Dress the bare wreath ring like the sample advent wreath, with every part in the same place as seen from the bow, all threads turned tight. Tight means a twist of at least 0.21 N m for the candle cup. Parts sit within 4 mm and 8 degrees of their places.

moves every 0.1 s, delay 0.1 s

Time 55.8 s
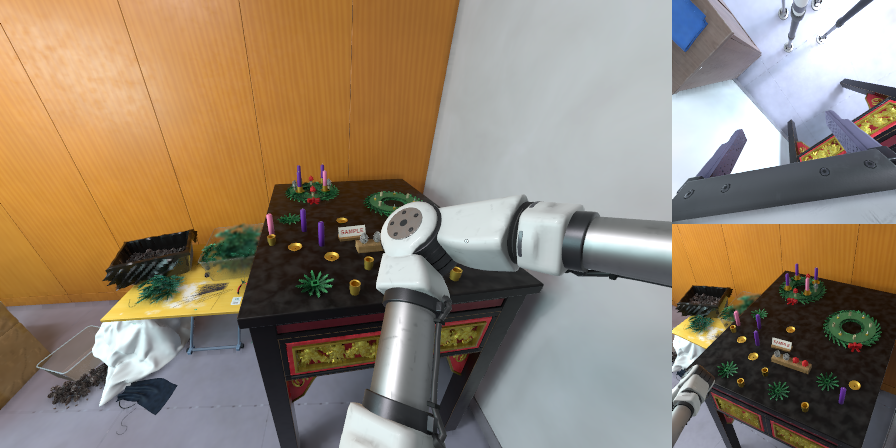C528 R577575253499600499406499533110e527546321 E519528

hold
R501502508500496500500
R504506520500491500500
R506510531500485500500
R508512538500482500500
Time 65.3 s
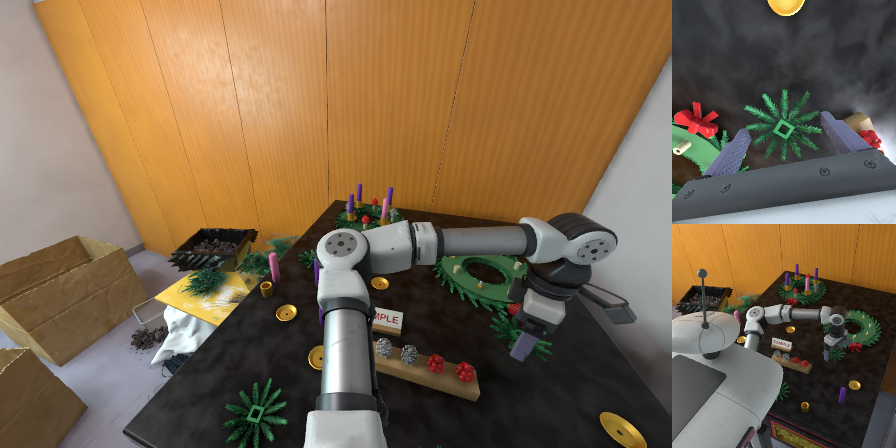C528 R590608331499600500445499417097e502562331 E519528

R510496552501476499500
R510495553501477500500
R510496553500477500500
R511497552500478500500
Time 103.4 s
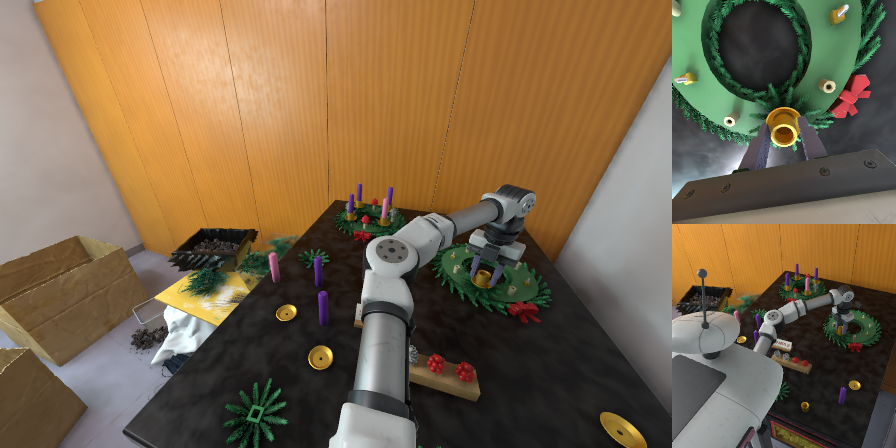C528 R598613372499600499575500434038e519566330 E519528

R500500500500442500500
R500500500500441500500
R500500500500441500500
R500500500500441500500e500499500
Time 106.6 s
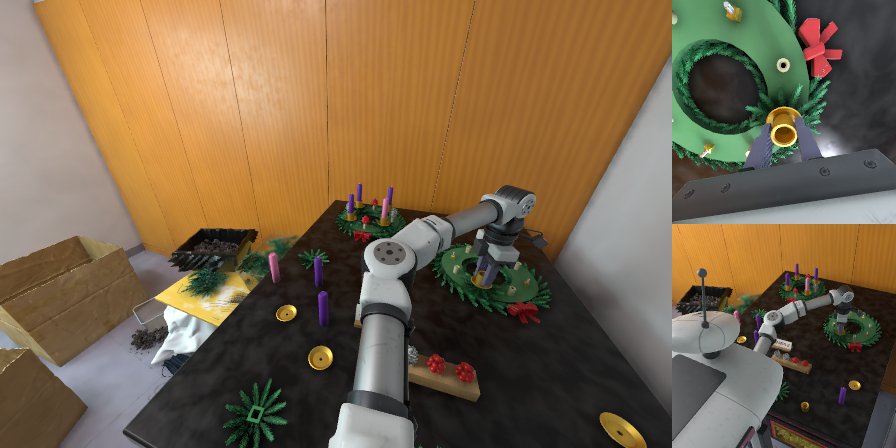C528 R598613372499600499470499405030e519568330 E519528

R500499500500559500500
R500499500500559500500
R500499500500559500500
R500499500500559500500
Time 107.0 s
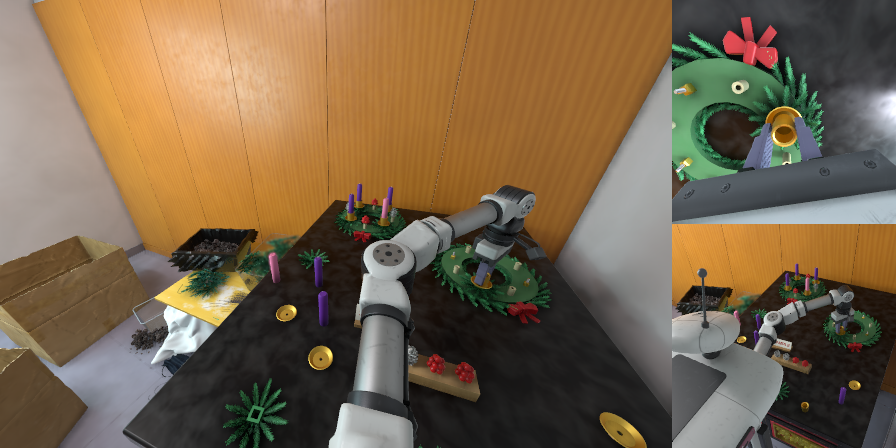C528 R598613372499600499414499449030e519569331 E519528

R500499500500559500500
R500499500500559500500
R500499500500555500510
R500499500500536500508
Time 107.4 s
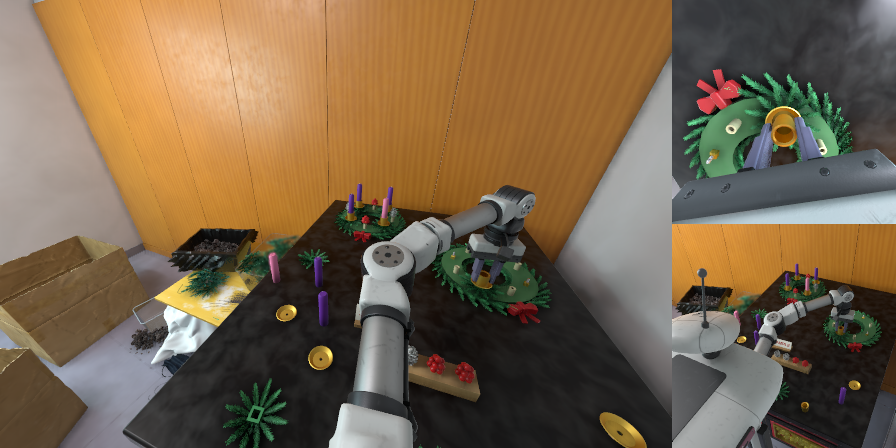C528 R598613372499600499408500540030e519570331 E519528

hold
hold
hold
hold
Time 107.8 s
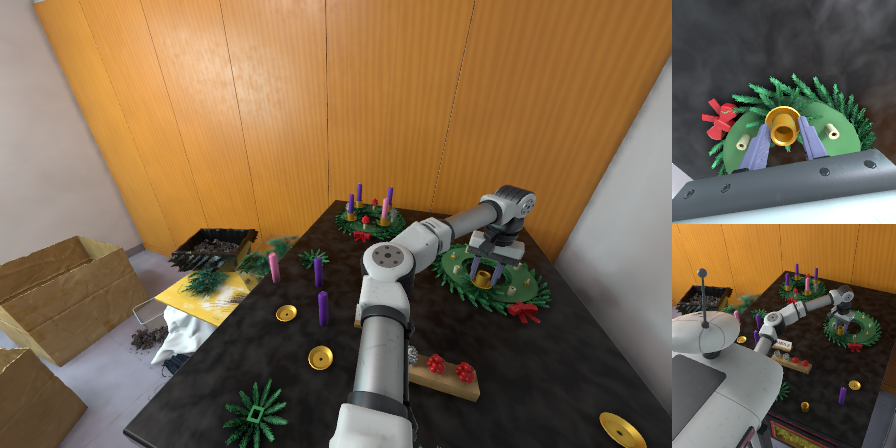C528 R598613372500600499419500558038e519570331 E519528

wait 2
R500500500500479500500
R500500500500457500500
R500500500500446500500
R500500500500445500500e500502500
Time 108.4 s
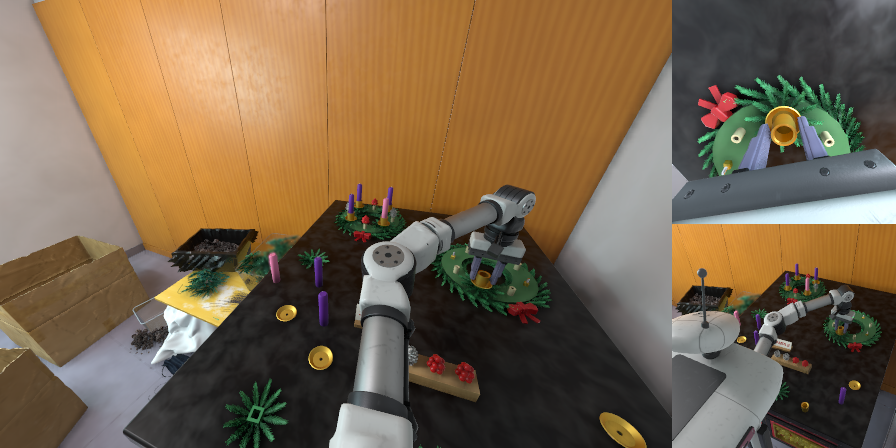C528 R598613372499600499403500524038e519569331 E519528

R500500500500445500500
R500501500500445500500
R500500500500445500500
R500500500500445500500
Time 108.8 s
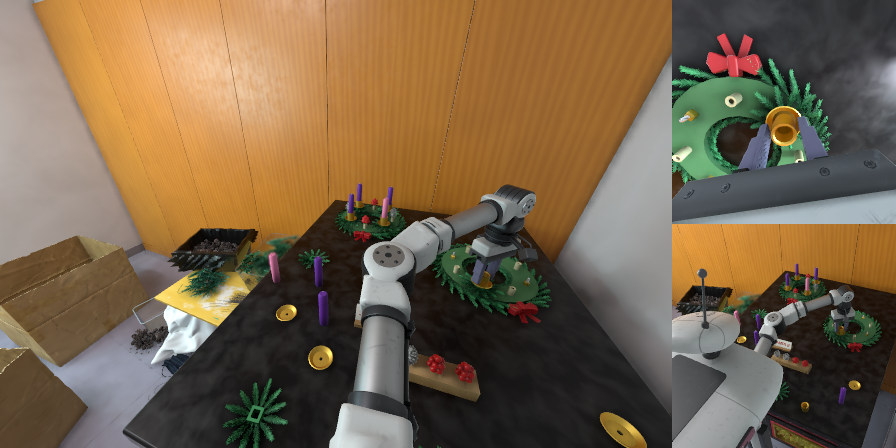C528 R598613372499600500415499448038e520569331 E519528

R500500500500445500500
R500500500500445500500
R500500500500445500500
R500500500500445500500
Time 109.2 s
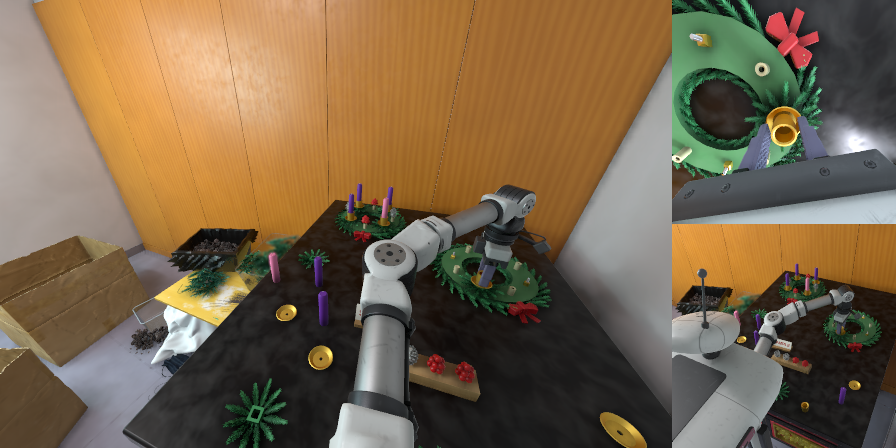C528 R598613372499600499476499403038e520568330 E519528

R500500500500445500500
R500499500500445500500
R500499500501445500500
R500500500501445500500
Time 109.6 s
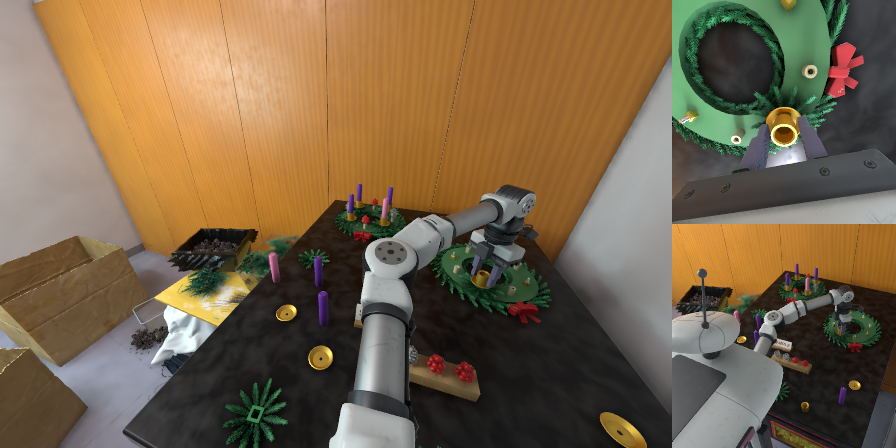C528 R598613372499600499543499410038e520567330 E519528

R500501500500445500500
R500500500500445500500
R500500500500445500500
R500500500500445500500
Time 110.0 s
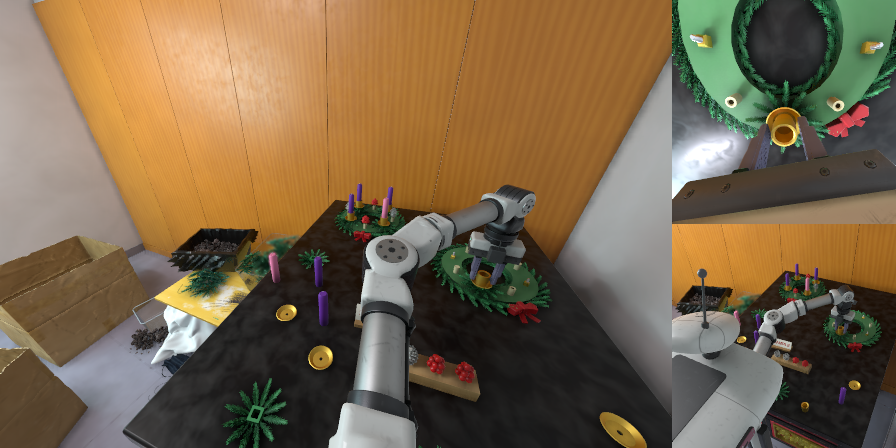C528 R598613372499600499594501466038e519566330 E519528

R500500500500445500500
R500500500500445500500
R500500500500445500500
R500500500500445500500
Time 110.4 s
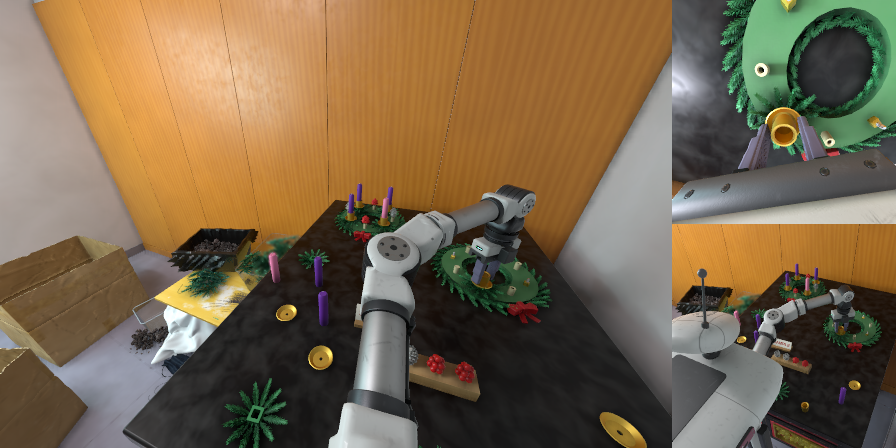C528 R598613372499600499586501551038e519564329 E519528

R500499500500445500500
R500500500500445500500
R500500500500446500500
R500500500500449500462
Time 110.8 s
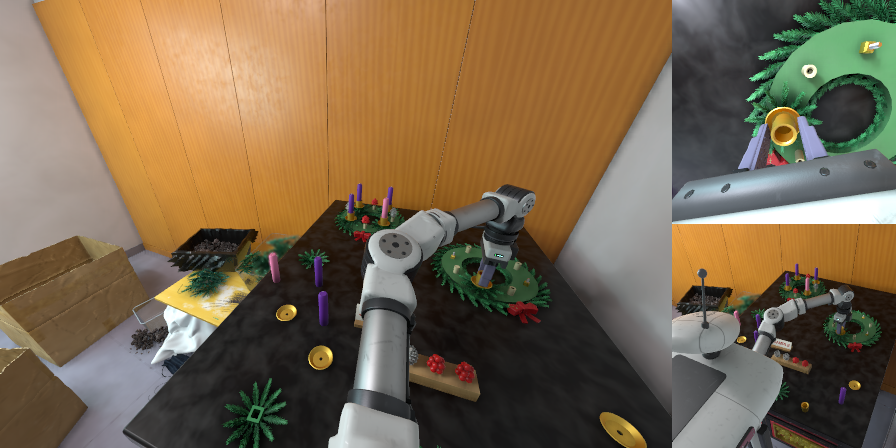C528 R598613372499600499525501597038e519562329 E519528

R500500500500467500500
hold
R500500500
R500500500500504500500
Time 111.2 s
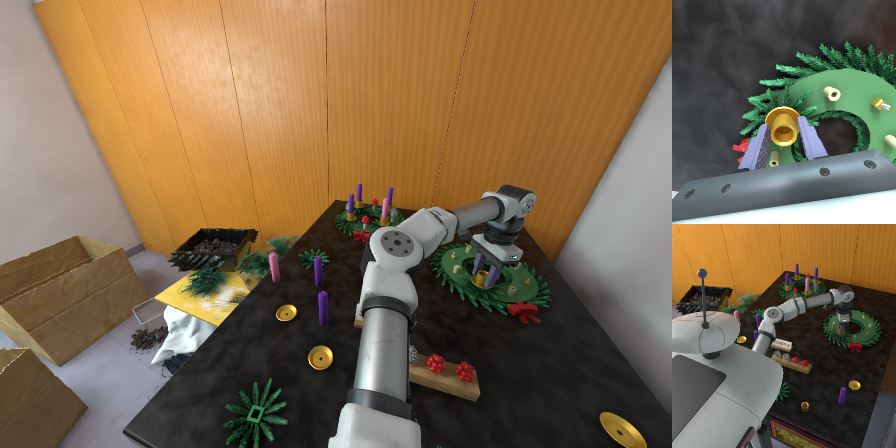C528 R598613372500600499487501599038e519561329 E519528

R500500500500524500500e500506502
R500500500500545500500
R500500500500556500500
R500500500500559500500
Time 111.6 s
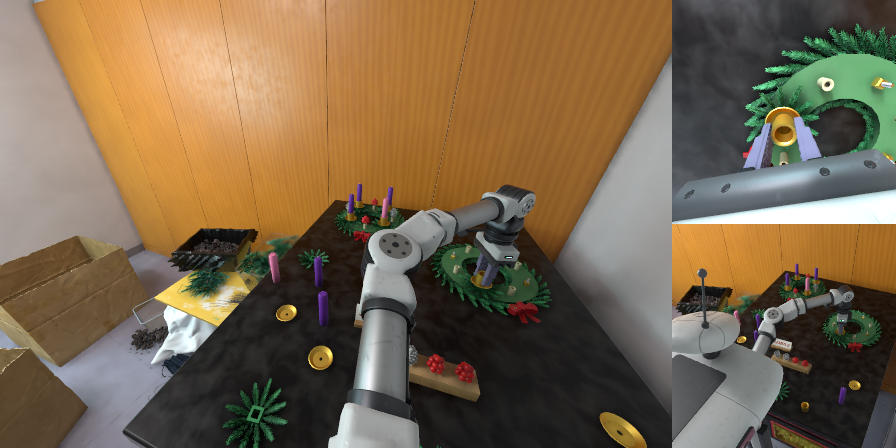C528 R598613372499600499528501596029e519563329 E519528

R500500500500559500500
R500500500500559500500
R500500500500559500500
R500500500500559500500
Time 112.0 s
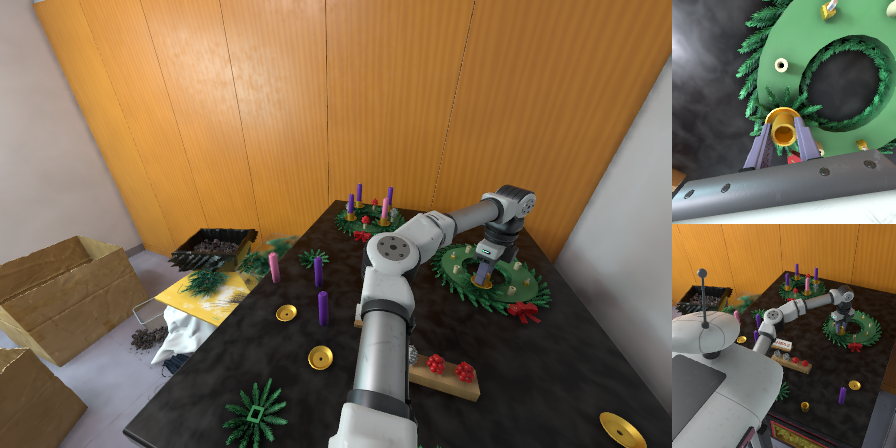C528 R598613372499600499585501553029e519564330 E519528

R500500500500559500500
R500500500500559500500
R500500500500559500500
R500500500500559500500
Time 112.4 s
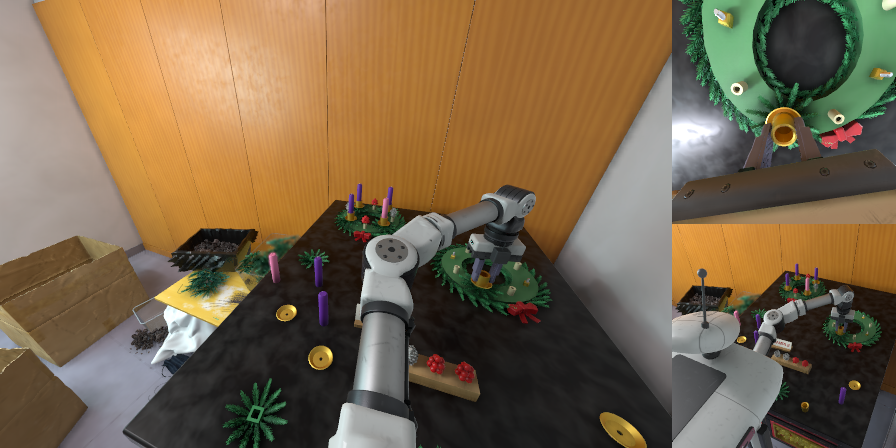C528 R598613372499600499593500462029e519566330 E519528

R500500500500559500500
R500500500500559500500
R500500500500559500500
R500499500500559500500
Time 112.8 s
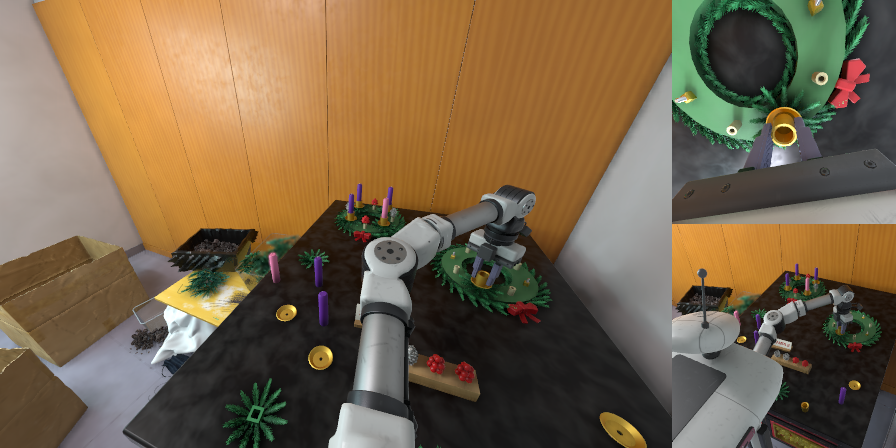C528 R598613372499600499534500406029e519567330 E519528

R500499500500559500500
R500499500500559500500
R500499500500559500500
R500500500500560500500
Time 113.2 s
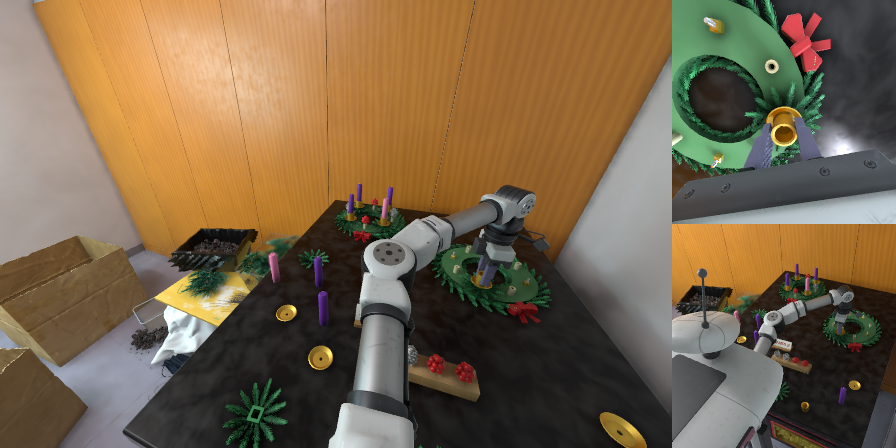C528 R598613372499600499463499407030e519568331 E519528

R500500500500560500500
R500500500500558500500
R500500500500549500500
R500500500500538500500
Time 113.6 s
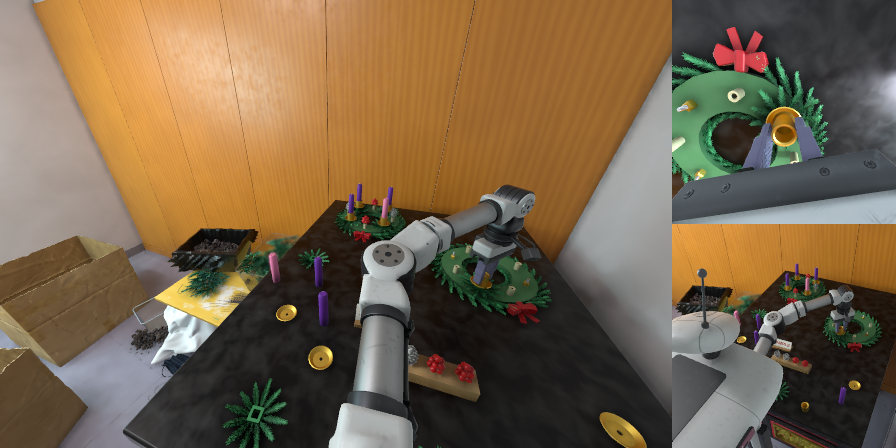C528 R598613372499600499404499474030e519569331 E519528

R501500500500531500500
R501500500500530500500
R501500500500530500500
R501500500500530500500
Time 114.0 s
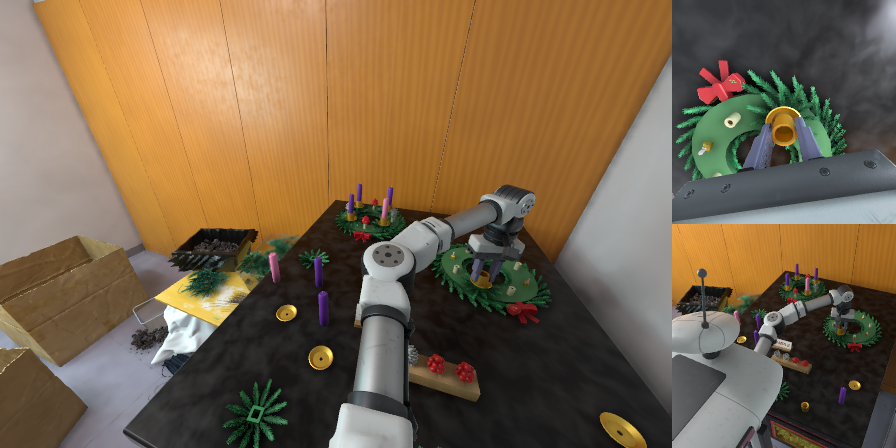C528 R598613372499600499402499518031e520570331 E519528

R501500499500530500500
R501500499500528500500
R501500500500519500500
R501500500
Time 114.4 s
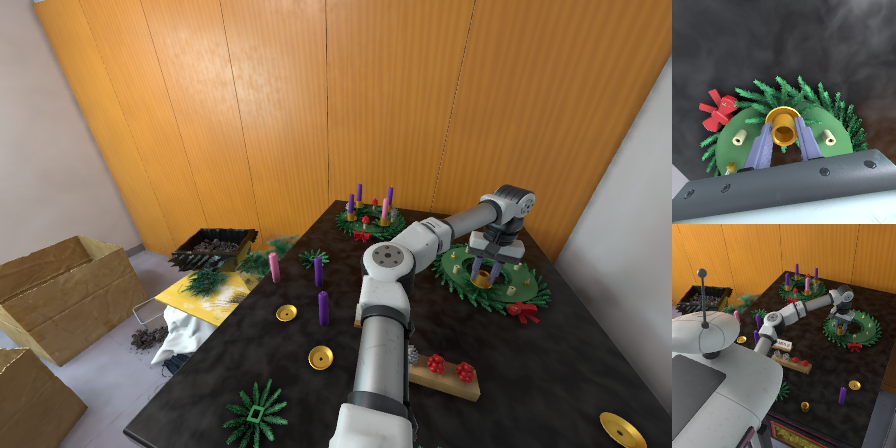C528 R598613372499600499414500551031e520570331 E519528

hold
hold
R501500499500510500500
R501500499500518500500
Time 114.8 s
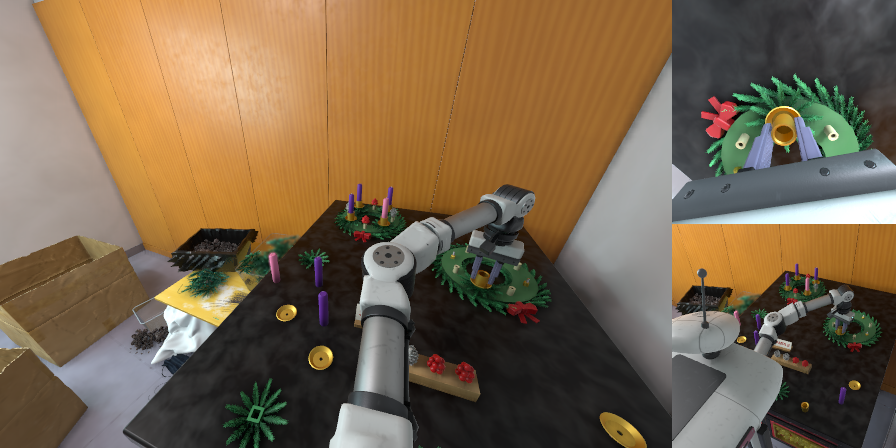C528 R598613372499600499417500556030e520570331 E519528

R501500499500515500500
hold
hold
hold
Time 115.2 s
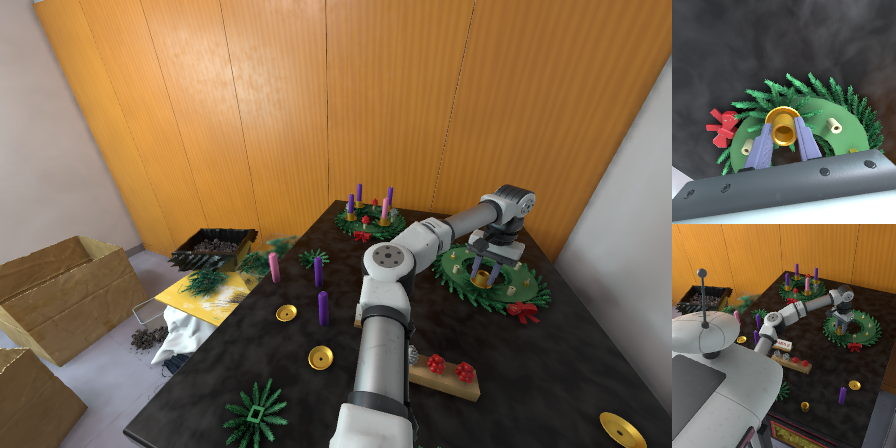C528 R598613372499600499429500570030e520570331 E519528

R501500500500500500511
hold
hold
hold
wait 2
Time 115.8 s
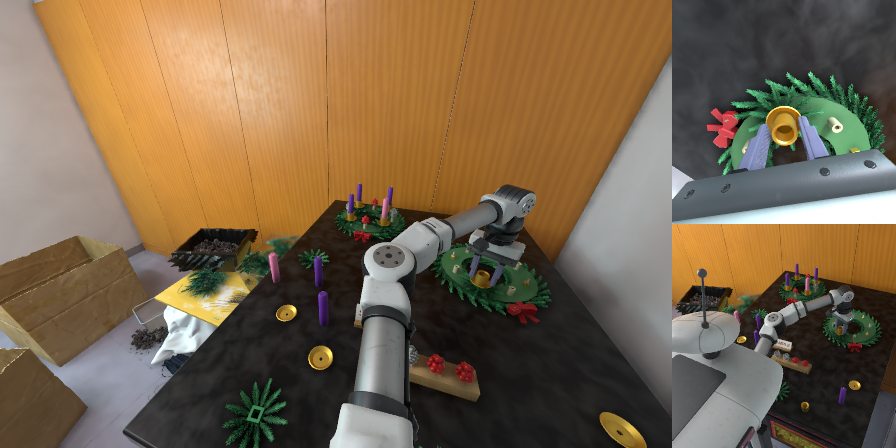C528 R598613372499600499429500570041e520570331 E519528

hold
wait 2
R500500500500477500500
R500500500500453500500
R500500500500442500500
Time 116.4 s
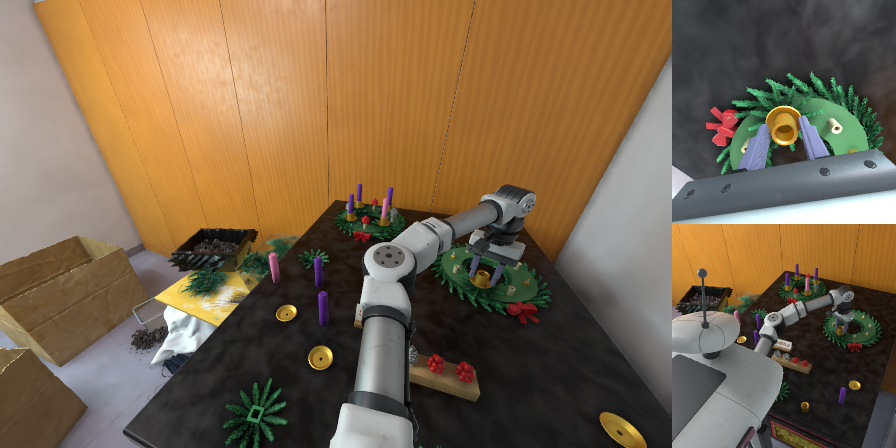C528 R598613372499600499422500562041e520570331 E519528

R500500499500441500500
R500500499500441500500e499501500
R500500500500441500500
R500501500500441500500
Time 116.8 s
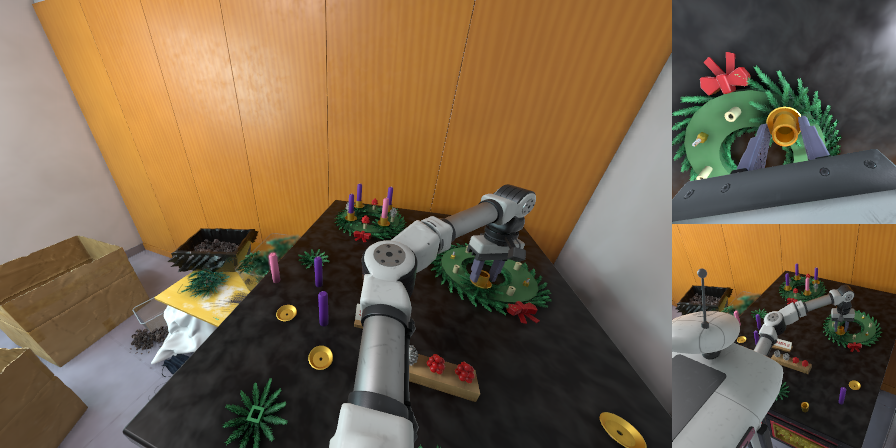C528 R598613372499600499401499484041e520569331 E519528

R500500500500441500500
R500500500500441500500
R500500501500441500500
R500500500500441500500
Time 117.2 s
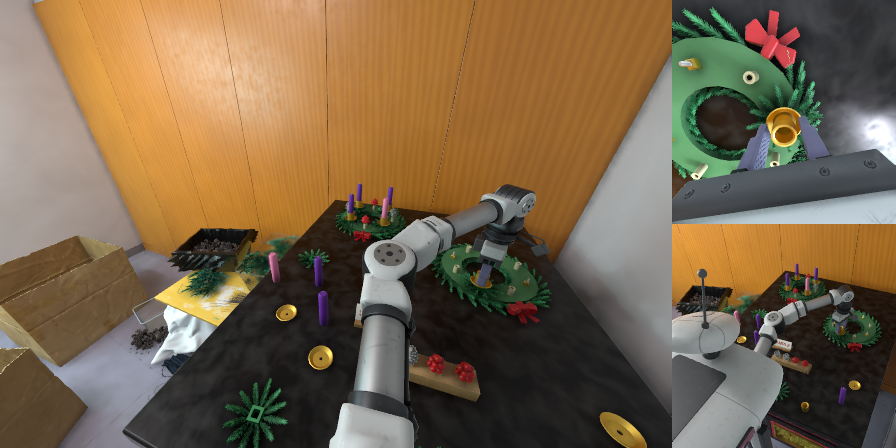C528 R598613372499600499446499416041e520568331 E519528

R500500500501445500500
R500500500501465500500
R500500500500486500500
hold
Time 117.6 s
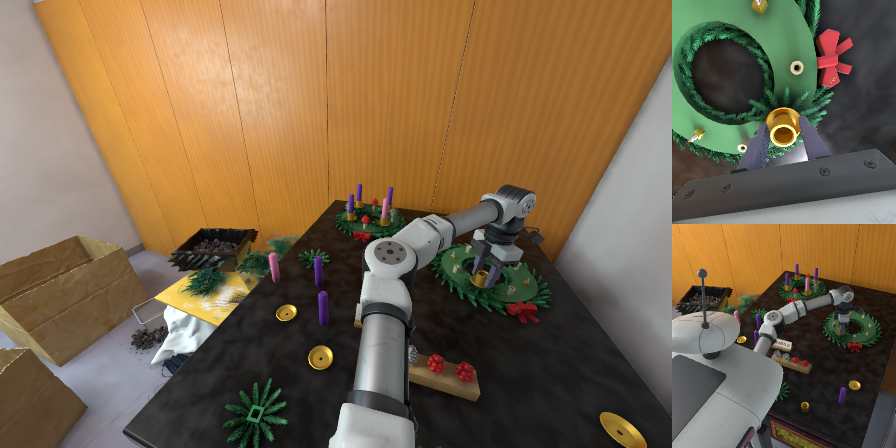C528 R598613372499600500516500401041e519567330 E519528

R500500500500500500460
hold
hold
hold
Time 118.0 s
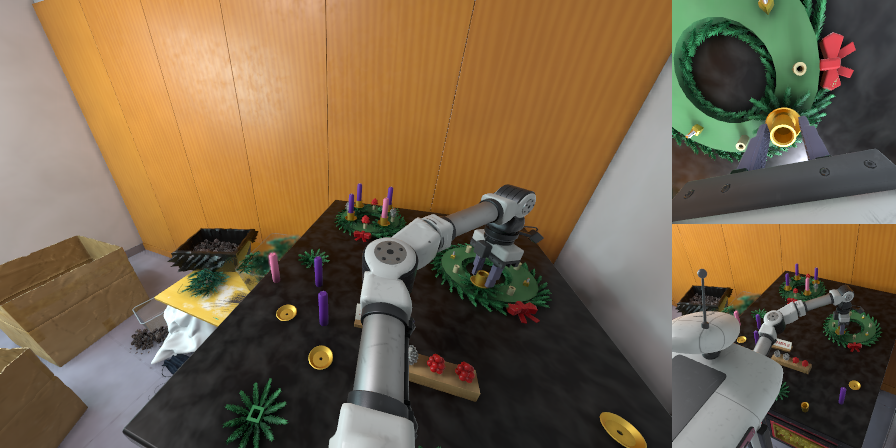C528 R598613372499600500517500401031e519567330 E519528

hold
hold
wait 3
R491500494500502500500
R483500488500503500500
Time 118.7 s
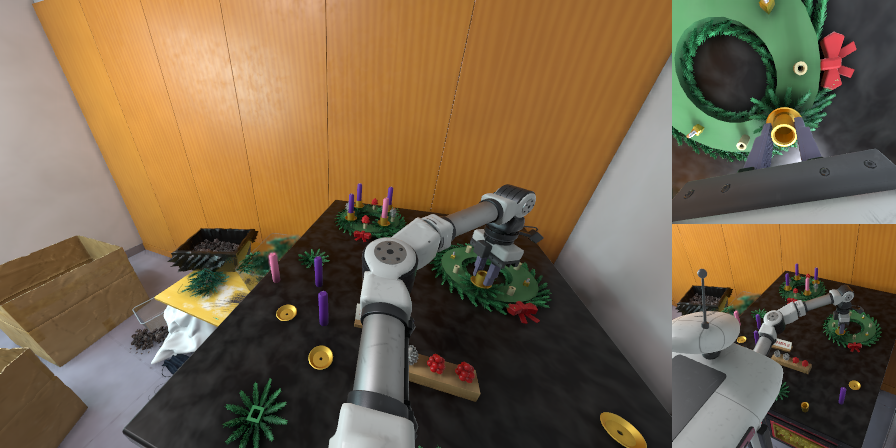C528 R598613372499600500516500401029e519567330 E519528

R477500485500503500500
R476499484500504500500
R476498484500504500500
R477497484500503500500
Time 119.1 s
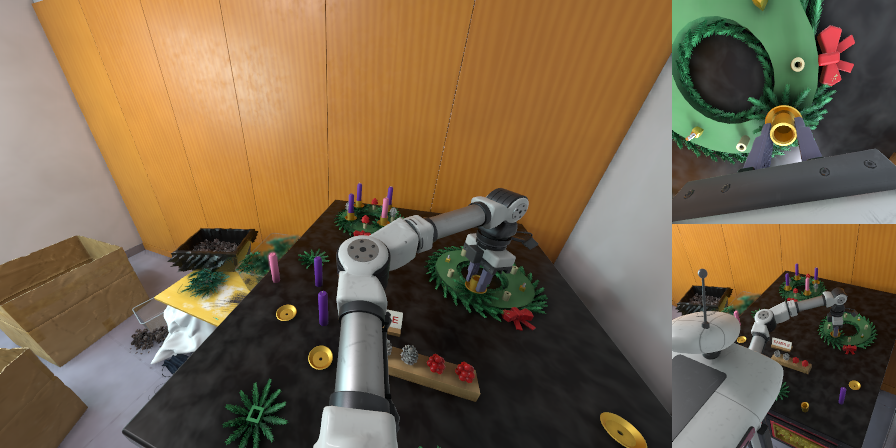C528 R588613365500600499510499401030e505567332 E519528

R477497485500503500500
R477497485500503501500e474501499
R477497484500503500500
R478498484501502500500
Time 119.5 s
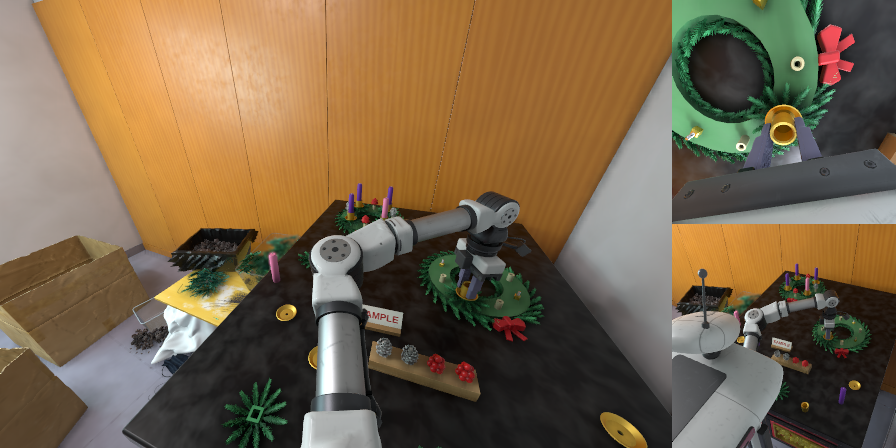C528 R579613359500600499506499400030e494567332 E519528

R478498485500502500500
R478498485500502500500
R479498486500502500500
R480498487500502501500
